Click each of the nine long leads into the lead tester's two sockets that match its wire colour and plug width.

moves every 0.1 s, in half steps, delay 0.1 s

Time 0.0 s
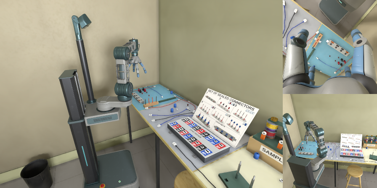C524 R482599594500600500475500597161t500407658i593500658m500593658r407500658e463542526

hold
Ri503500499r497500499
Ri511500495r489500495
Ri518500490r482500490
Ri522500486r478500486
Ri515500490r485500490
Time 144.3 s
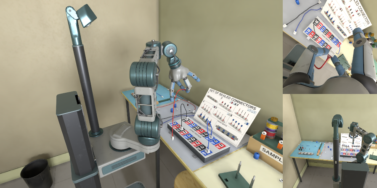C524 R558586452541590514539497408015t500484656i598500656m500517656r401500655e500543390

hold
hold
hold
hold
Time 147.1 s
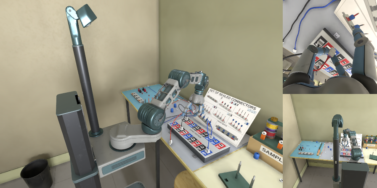C524 R588658496478597490541500409017t500483657i597500656m500518657r403500656e552574457

R478530490488500525500
R484518492494500517500
R491506495496500509500
hold
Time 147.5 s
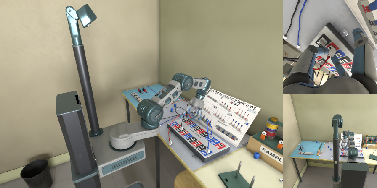C524 R585663494464592484541500409017t500483657i597500656m500518657r403500656e556579463

R500500500
hold
hold
hold
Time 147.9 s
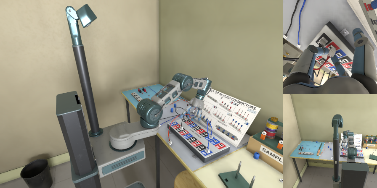C524 R584663494464592484541500409017t500483657i597500656m500518657r403500656e556579463

R496502499
R491504495
R488506493
R488506493502500501500
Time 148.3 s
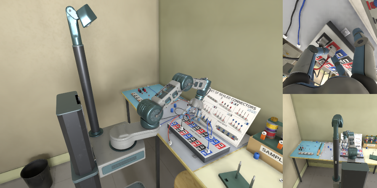C524 R583664493464592484541500409017t500483657i597500656m500518657r403500656e556578462

R489504496
R489506496
R491510496500500500500
R494514498
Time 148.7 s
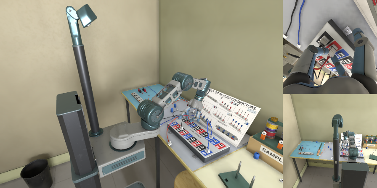C524 R582664493464592486539501408016t500483657i597500656m500518657r403500656e556577460

R499512504
R502508507
R505508508
R508506507
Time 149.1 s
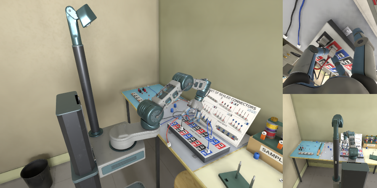C524 R582665493464592486539502408016t500484657i597500656m500519657r403500656e556578461

R508506507496498499500
R510506508
R506504507
hold
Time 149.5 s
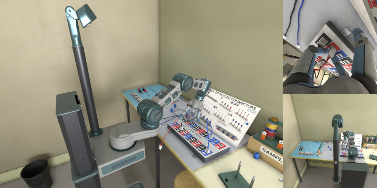C524 R583665494464592484540500408016t500484657i597500656m500519657r403500656e556579462

R503504503
hold
hold
hold
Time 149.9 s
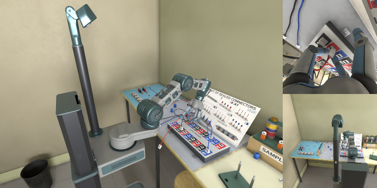C524 R584665494464592484540500409016t500484657i597500656m500519657r403500656e556579462

hold
R499502502
R497498501
R494496500
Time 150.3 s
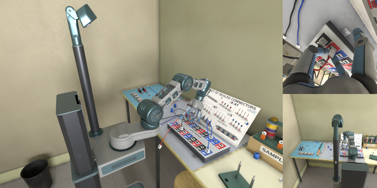C524 R583664494464592484540500408017t500483657i597500656m500519657r403500656e556579462

R493494497
R494492498502500501500
R496496499
hold
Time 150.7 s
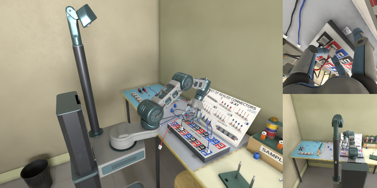C524 R582664493464592485540501408017t500483657i597500656m500519657r403500656e556577461

hold
hold
hold
R496502500e502504494
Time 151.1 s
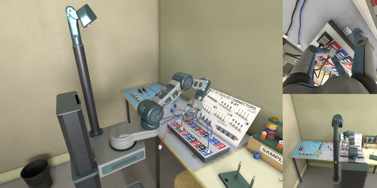C524 R582664493464592485540501408017t500483657i597500656m500519657r403500656e556577461

R494504500500498500500
R494504500
R494504500
R494510500500498500500
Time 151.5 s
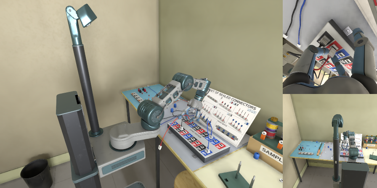C524 R581664493464592485540501408017t500483657i597500656m500519657r403500656e556578460

R496516500
R496514500
R497512503
R500510504
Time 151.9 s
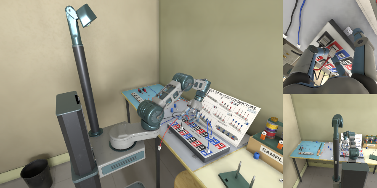C524 R581665493464592486540502409016t500484657i597500656m500519657r403500656e556578460

R505508508496498499500
R511508511
R513506511
R510506508
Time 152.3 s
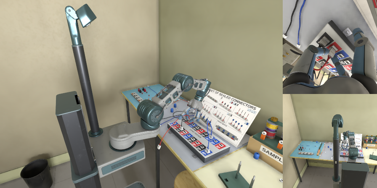C524 R583665494464592485541502409016t500484657i597500656m500519657r403500656e557579461

hold
R503504503
hold
hold
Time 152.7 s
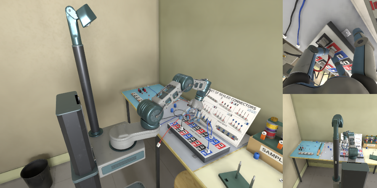C524 R583665494464592485541501409016t500484657i597500656m500519657r403500656e557580462

Rt500510495i504500498m500482491r496500498
Rt500517490i505500498m500471482r495500497
R505510504t500521487i503500499m500465477r497500499
R505516504i499500500r501500500
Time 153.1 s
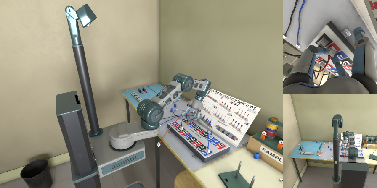C524 R583665494464592485541501409015t500485656i601500654m500519657r399500654e557580462

R504520501i497500501
R502524501r503500501
R502520501
hold
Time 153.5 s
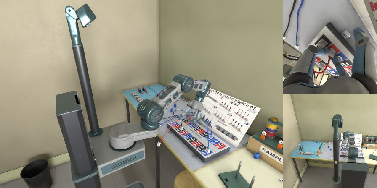C524 R583667494464592485542501409014t500486655i598500655m500519657r402500655e557581462

R502518501
hold
hold
R502510501500500494500
R500502500503500486500t500519489m500466478
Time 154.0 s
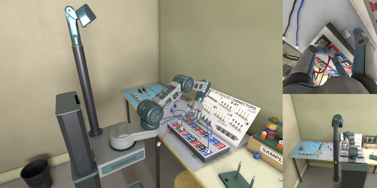C524 R583667494464592485542501409014t500486655i598500655m500519657r402500655e557580461

R498502499506500483500t500513492i506500497m500474484r494500497e477484465
R499502497506500485500t500502499i514500492m500490495r486500492
R501500496504500491500t500494502i520500487m500502500r481500488
R502500494500498494500t500493502m500504501r484500490
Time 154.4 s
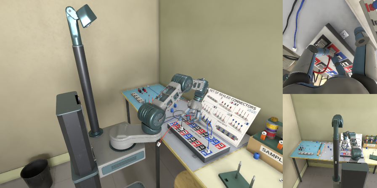C524 R584666494473596489541501409016t500483656i607500651m500518657r393500651e553577455

R501500496501498492500t500494502i511500492m500505501r489500492
R502500501504498489500t500495501i506500495m500503500r492500493
R503500503506498483500t500496501i505500496m500501500r493500494
R505500504509500478500t500496501i504500497r495500495
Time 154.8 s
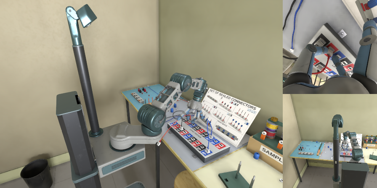C524 R584666493479597491541501409025t500479657i621500641m500522658r378500640e550574452

R510490508513500473500r496500496
R519478512513498471500t500496501
R532452517509498476500t500498501
R546428520507500481500t500502500r501500501
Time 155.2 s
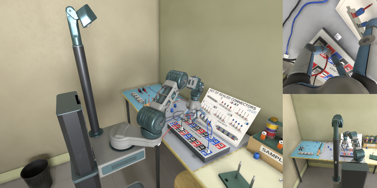C524 R588663495497600499542501409029t500475658i624500638m500522658r374500636e543568448

R555418523507500481500r502500502
R559420525509500478500e491492496
R558422526511500476500e493492497
R557422526510500478500
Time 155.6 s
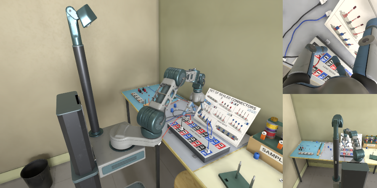C524 R600646500512599505542500409026t500477658i624500638m500522657r375500637e541565448

R547420522
R532420517
R520428510497500503500
R509440504495500507500
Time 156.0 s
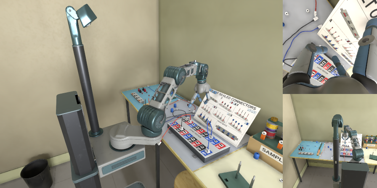C524 R609629504519598509542500409026t500477658i624500638m500522657r375500638e543564452

R503466503
hold
hold
R500500500
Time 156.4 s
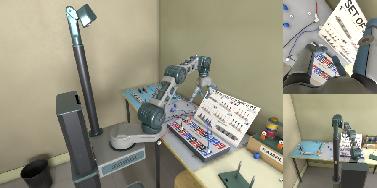C524 R609623504516598507542500409026t500477658i624500638m500522657r376500638e544564455

hold
R491500496500498500500t500499500m500502500
R476498489499492502500
R457496477499484504500
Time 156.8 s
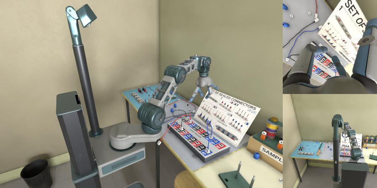C524 R608623504516598507543500410027t500477658i624500638m500523658r376500638e542563453

R441494469498476506500
R421494461498470506500
R402492454495462507500
R388490447495456509500e443462420
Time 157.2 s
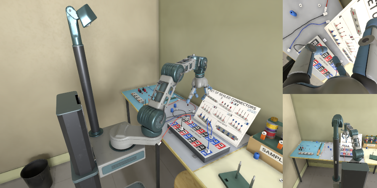C524 R594622497512599508559500419029t500476658i624500638m500524658r376500638e533555440

R382490444493452508500
R381492442490444509500
R380494444488434510500
R386496446486424510500
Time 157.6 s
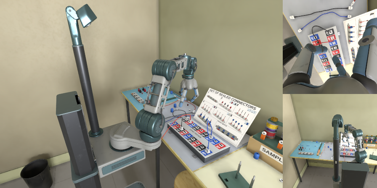C524 R569620486505600505585499447029t500476658i624500638m500524658r376500638e520548425

R397496450485418507500
R406498456483414506500
R409500459480412503500
R411500460481412499500
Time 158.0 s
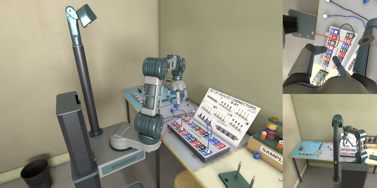C524 R548619475501600495600499505029t500476658i624500638m500524658r376500638e510544416

R409500457482412495500
R409500457484412492500
R407500456485412488500
R413508458486412486500e507500458
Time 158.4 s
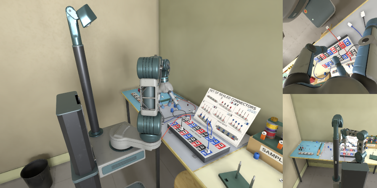C524 R529620466512599488577498564029t500476658i624500638m500524658r375500638e505542406

R423526460485414488500
R447558471487418489500
R477596487492428488500
R503622499495440490500
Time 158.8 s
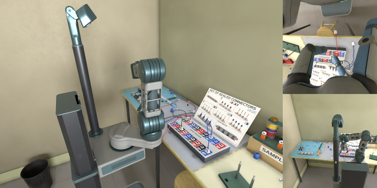C524 R516628460529595493526500597029t500476658i624500638m500524658r376500638e509542401

R515630501498450493500e471498538
R519626505500456496500e452500552
R519616505501462496500e450510564
R518598505501468496500e460518566
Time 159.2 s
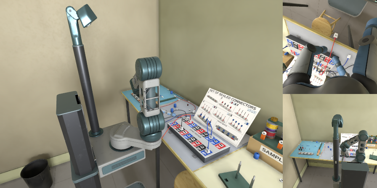C524 R519655460536593502491501600029t500476658i624500638m500524658r376500638e500543413

R516580504503474497500e472522558
R512558502503480499500e482522542
R507538503503486499500
R503522503503492499500
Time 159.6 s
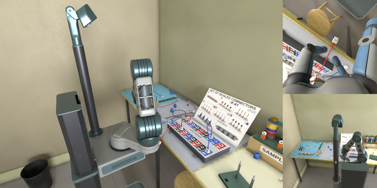C524 R522670461538592509474501596029t500476658i624500638m500524658r376500638e496547423

R502510501
hold
hold
hold
